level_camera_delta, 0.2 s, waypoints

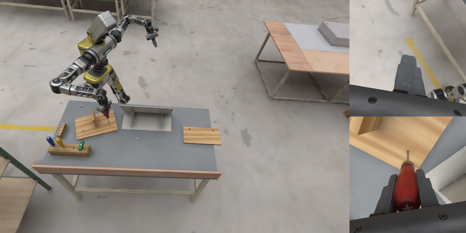R -410 1255 946, -1 100 -1, 46 1 89, 27. L -73 1127 1699, 42 82 -39, -69 0 -73, 0. Base. Camera 1437, 8 79 60, 100 -10 0

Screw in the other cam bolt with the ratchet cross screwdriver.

R500509500501530499473 L501500499500500500501 B500500500
